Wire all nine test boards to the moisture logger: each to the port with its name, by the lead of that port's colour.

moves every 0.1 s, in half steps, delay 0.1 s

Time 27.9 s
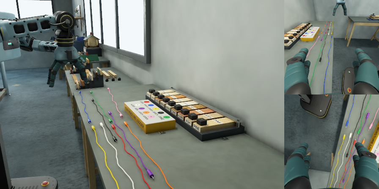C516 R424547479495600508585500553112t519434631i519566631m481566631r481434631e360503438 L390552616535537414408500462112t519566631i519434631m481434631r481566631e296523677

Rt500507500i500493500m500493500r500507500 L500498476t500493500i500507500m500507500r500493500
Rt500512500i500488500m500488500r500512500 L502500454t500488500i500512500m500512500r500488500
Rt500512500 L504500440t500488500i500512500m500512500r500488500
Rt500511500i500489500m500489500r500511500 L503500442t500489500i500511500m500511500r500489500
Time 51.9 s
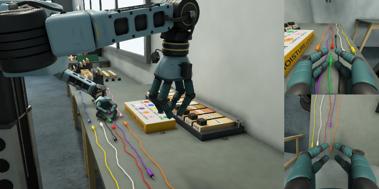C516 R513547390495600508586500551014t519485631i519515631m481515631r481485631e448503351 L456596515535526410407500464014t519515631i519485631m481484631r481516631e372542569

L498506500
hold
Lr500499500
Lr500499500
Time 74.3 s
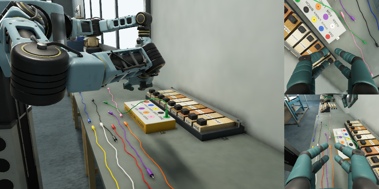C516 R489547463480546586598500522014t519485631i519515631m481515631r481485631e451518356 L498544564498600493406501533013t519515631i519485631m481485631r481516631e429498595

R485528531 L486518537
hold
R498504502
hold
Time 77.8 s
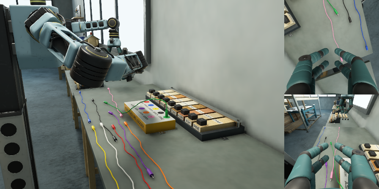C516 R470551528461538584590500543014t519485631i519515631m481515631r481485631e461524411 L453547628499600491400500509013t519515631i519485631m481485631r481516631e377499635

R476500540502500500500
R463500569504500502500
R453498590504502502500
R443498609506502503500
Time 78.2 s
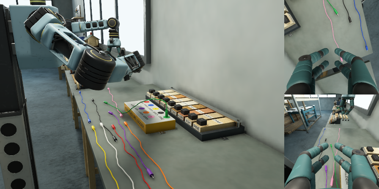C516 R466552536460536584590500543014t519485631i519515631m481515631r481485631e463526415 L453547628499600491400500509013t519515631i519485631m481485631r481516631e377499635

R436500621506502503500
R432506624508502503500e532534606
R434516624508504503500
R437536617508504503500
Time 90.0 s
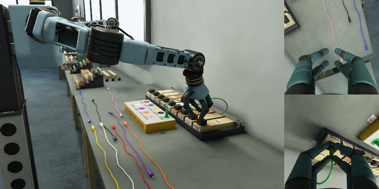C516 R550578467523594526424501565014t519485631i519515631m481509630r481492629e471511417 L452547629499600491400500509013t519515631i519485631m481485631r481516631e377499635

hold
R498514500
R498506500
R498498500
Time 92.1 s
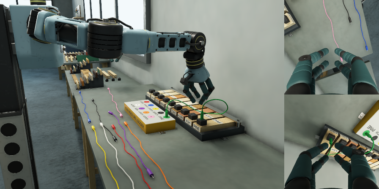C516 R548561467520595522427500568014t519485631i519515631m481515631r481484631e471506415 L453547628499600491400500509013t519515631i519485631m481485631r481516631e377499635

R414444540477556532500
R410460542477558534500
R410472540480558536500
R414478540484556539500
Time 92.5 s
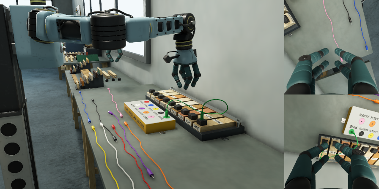C516 R536550473508600505451500587014t519485631i519515631m481515631r481485631e474501418 L453547629499600491400500509013t519515631i519485631m481485631r481516631e377499635

R416484538488558541500
R418488538490558543500
R422490537494558544500
R424494535498558542500
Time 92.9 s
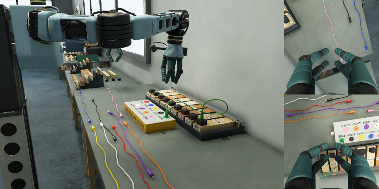C516 R521547479487599498483499599014t519485631i519515631m481515631r481485631e477500424 L453547629499600491400500509013t519515631i519485631m481485631r481516631e377499635

R427496533502558542500
R427498531504558543500e495508491
R429502529508558543500e490514483
R429506527512558541500e481516468
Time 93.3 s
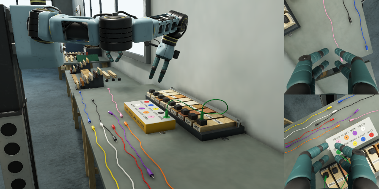C516 R508546486464593507517499599014t519485631i519515631m481515631r481485631e477502425 L453547629499600491400500509013t519515631i519485631m481485631r481516631e377499635

R429512525516558540500
R431520524519558538500
R432526522523558536500
R434534520525558534500
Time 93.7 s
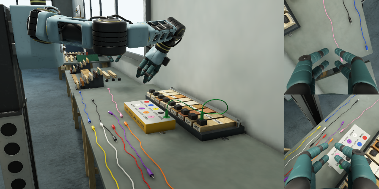C516 R496547491450582528549500587014t519485631i519515631m481515631r481485631e473505418 L453547629499600491400500509013t519515631i519485631m481485631r481516631e377499635

R436544518529558533500
R440554516531558531500
R447566513534558527500
R453576508536560525500
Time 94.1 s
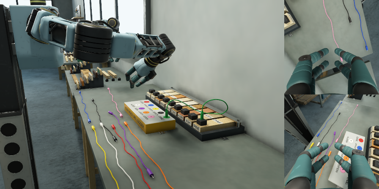C516 R486554495450565557575499566014t519485631i519515631m481515631r481485631e463508407 L453547628499600491400500509013t519515631i519485631m481485631r481516631e377499635

R461588504536560521500
R470598499537558518500
R480598496531552513500
R487596493525542508500
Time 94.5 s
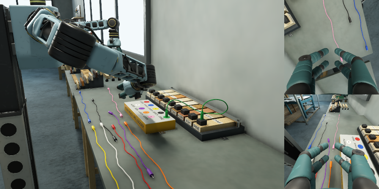C516 R479567498467544583593500537014t519485631i519515631m481515631r481485631e453509399 L453547628499600491400500509013t519515631i519485631m481485631r481516631e377499635

R493588493516530503500e484548504
R494578495e487554511
R496562498502508500500e489548511
R498544498e493536509
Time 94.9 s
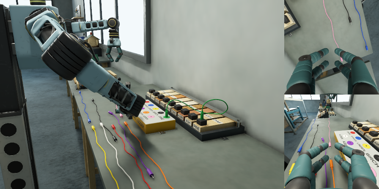C516 R478582497482533593598500519014t519485631i519515631m481515631r481485631e450516399 L453547628499600491400500509013t519515631i519485631m481485631r481516631e377499635

R498528498e495524508
R498514498e496514504
R498506500e496510502
R498504500e496508502
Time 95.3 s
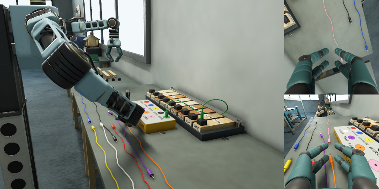C516 R478588497484532593598500517014t519485631i519515631m481515631r481485631e449521401 L453547628499600491400500509013t519515631i519485631m481485631r481516631e377499635

Re496508502
hold
hold
hold
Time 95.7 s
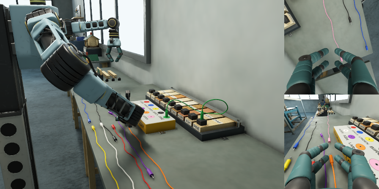C516 R478589497484533593598500517014t519485631i519515631m481515631r481485631e448523401 L453547628499600491400500509013t519515631i519485631m481485631r481516631e377499635

hold
R498504500
R500510498e494516503
R500522498e489526507
R500530498500502500500e485534509
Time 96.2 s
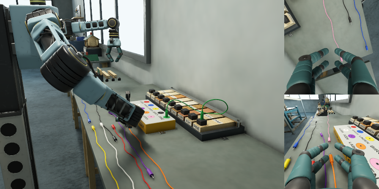C516 R478590497484533593598500517014t519485631i519515631m481515631r481485631e448523401 L453547628499600491400500509013t519515631i519485631m481485631r481516631e377499635

R500534500e487534511
R498532500e489530511
R498524500e491524511
R498518498e491518507
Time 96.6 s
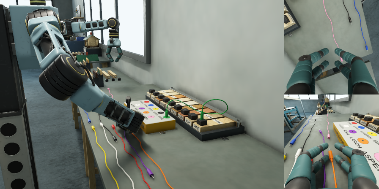C516 R478595497484532593599500517014t519485631i519515631m481515631r481485631e446529403 L453547628499600491400500509013t519515631i519485631m481485631r481516631e377499635

R498510500e491514505
Re494510503
R498502500
hold
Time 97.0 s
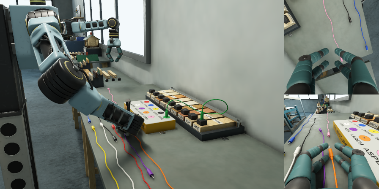C516 R478597497484533593599500517014t519485631i519515631m481515631r481485631e444532404 L453547628499600491400500509013t519515631i519485631m481485631r481516631e377499635

hold
Rm500491499r500509499
Rm500482493r500519493
Rm500483494r500518493
Rr500513494
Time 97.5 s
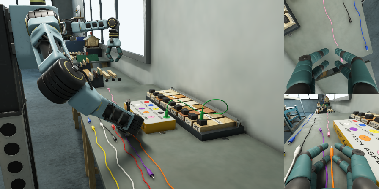C516 R478597497484533593599500517014t519485631i519515631m481508630r481490631e444532404 L453547628499600491400500509013t519515631i519485631m481485631r481516631e377499635

Rr499512495
Rr499512495
Rr499512495
Rr499512495
Rr499511495
Rr498511495
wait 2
R500492500
R500482500
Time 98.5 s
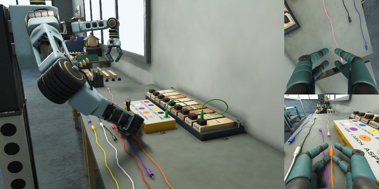C516 R478597497484533593599500517014t519485631i519515631m481508630r481490631e444532404 L453547628499600491400500509013t519515631i519485631m481485631r481516631e377499635

R500462500e491486485
R498442500496500500500e488474477
R498424502480498496500
R497412508465496493500
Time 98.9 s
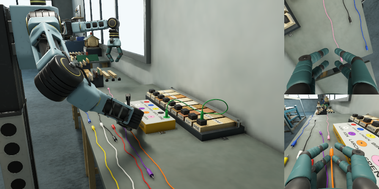C516 R478591497484534593599500516014t519485631i519515631m481508630r481490631e443529402 L453547628499600491400500509013t519515631i519485631m481485631r481516631e377499635

R497406512451492489500
R499404514445492489500
R500408516441492488500
R502412516439494486500
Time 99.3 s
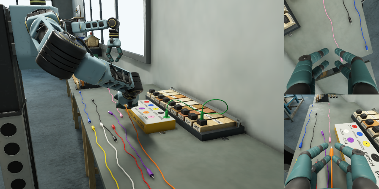C516 R478575499483560578598500521014t519485631i519515631m481508630r481490631e447514397 L453547628499600491400500509013t519515631i519485631m481485631r481516631e377499635

R508420517437496484500
R512424517437496484500
R518428522437496484500
R524432526437494484500
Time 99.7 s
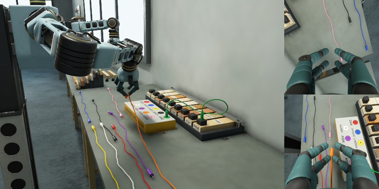C516 R479562502487585551597500525014t519485631i519515631m481508630r481490631e455514402 L453547628499600491400500509013t519515631i519485631m481485631r481516631e377499635

R533442535437494482500e607520639
R542454542437494482500e602498650
R552478549436492480500e592472655
R555502551436492480500e576452654
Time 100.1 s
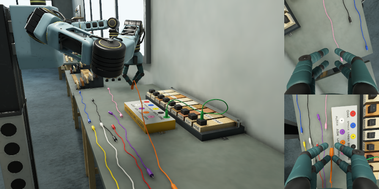C516 R486553507495599516596500528014t519485631i519515631m481508630r481490631e472519422 L453547629499600491400500509013t519515631i519485631m481485631r481516631e377499635

R556534549436492480500e556448648
R550560543440492480500e537450638
R535584529448494481500e519464614
R519594516459494484500e507478591
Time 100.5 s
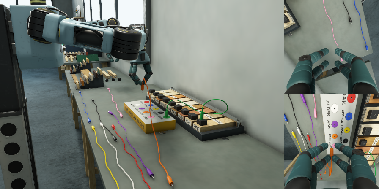C516 R496559515506598479595501532014t519485631i519515631m481508630r481490631e483511447 L453547629499600491400500509013t519515631i519485631m481485631r481516631e377499635

R508590505477496490500e501496556
R500578498
R498558496
R496538498500500500500
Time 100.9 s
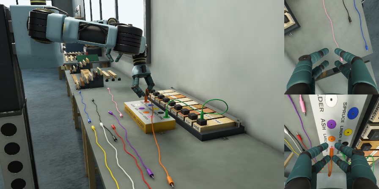C516 R498573516513593465594500534014t519485631i519515631m481508630r481490631e484509459 L453547629499600491400500509013t519515631i519485631m481485631r481516631e377499635

R498522498
R498512500
R498506498
hold
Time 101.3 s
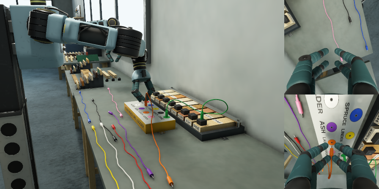C516 R498577516513593465594500534014t519485631i519515631m481508630r481490631e483511460 L453547629499600491400500509013t519515631i519485631m481485631r481516631e377499635

R498502496
hold
hold
hold
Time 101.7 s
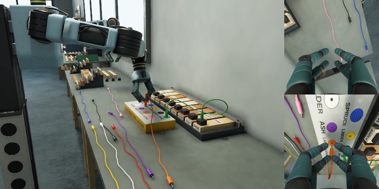C516 R498578516513593465594500534014t519485631i519515631m481508630r481490631e483512460 L453547629499600491400500509013t519515631i519485631m481485631r481516631e377499635

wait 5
R498508496
R500516496
R500520496
R500516496
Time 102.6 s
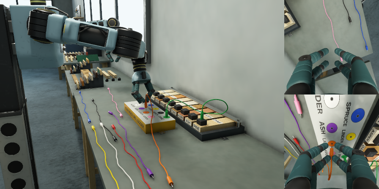C516 R498580515513593465594500534014t519485631i519515631m481508630r481490631e483512460 L453547629499600491400500509013t519515631i519485631m481485631r481516631e377499635

R498512498
R498508498
R498508498
R498508498
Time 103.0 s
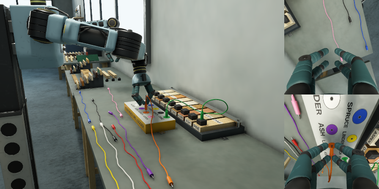C516 R498582515513593465594500534014t519485631i519515631m481508630r481490630e483513460 L453547629499600491400500509013t519515631i519485631m481485631r481516631e377499635

hold
hold
hold
R500504498
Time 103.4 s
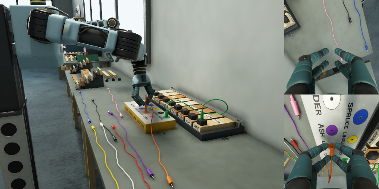C516 R498583515513593465594500534014t519485631i519515631m481508630r481490630e483514460 L453547629499600491400500509013t519515631i519485631m481485631r481516631e377499635

R500506500
R500512500
R500514500
R500516498
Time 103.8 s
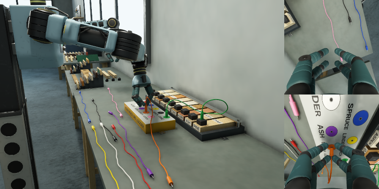C516 R498584516513593465594500534014t519485631i519515631m481508630r481490630e482514461 L453547629499600491400500509013t519515631i519485631m481485631r481516631e377499635

R500518496
R500522496
R500522496
R500522496
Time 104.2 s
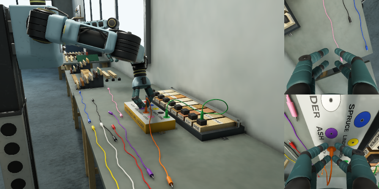C516 R498586516513593465594500534014t519485631i519515631m481508630r481491630e482515461 L452547629499600491400500509013t519515631i519485631m481485631r481516631e377499635

R498526496
R498526496
hold
R500516496
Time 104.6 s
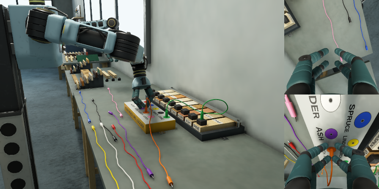C516 R498586516514592464594499534014t519485631i519515631m481508629r481491629e482516462 L452547629499600491400500509013t519515631i519485631m481485631r481516631e377499635

R500508496
R498500496
R498494496
R498492496
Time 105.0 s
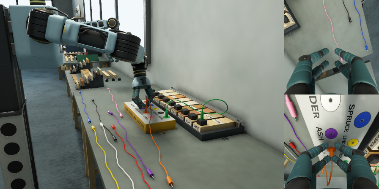C516 R498586516513593464594500534014t519485631i519515631m481508629r481491629e482516462 L453547629499600491400500509013t519515631i519485631m481485631r481516631e377499635

R498492496
hold
R498494496
hold
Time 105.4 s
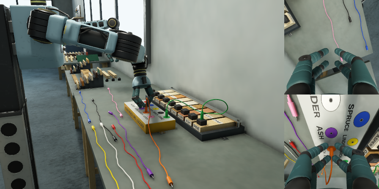C516 R498585516513593465594500534014t519485631i519515631m481508630r481491630e482515461 L453547629499600491400500509013t519515631i519485631m481485631r481516631e377499635

Rm500488495
hold
hold
Rm500509501r500493501
R498496498m500510501r500492501
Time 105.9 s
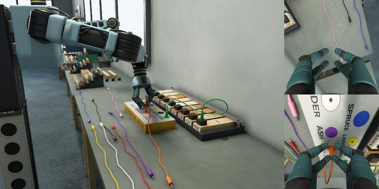C516 R498585516512593466594500534014t519485631i519515631m481508630r481491630e482515461 L453547629499600491400500509013t519515631i519485631m481485631r481516631e377499635

R498486498m500511501r500491501
R498472498m500505500r500496501 L499498494
R498446498m500500499r500499500 L504498474494498501500
R498422498m500498500r500502500e509462491 L509496451486496501500
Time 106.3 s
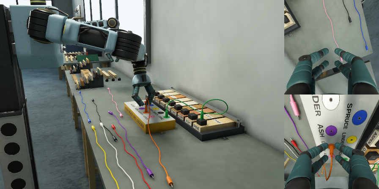C516 R498582516513593465594500534014t519485631i519515631m481518631r481483631e482514460 L453547628499600491400500509013t519515631i519485631m481485631r481516631e377499635

R498398496504496502500m500498500e511446485 L516496417474492502500
R501382490508492503500e513424473 L520494391464490501500
R505372468513486507500e509420445 L524492370454486502500
R511370443519480510500 L527492360446484499500
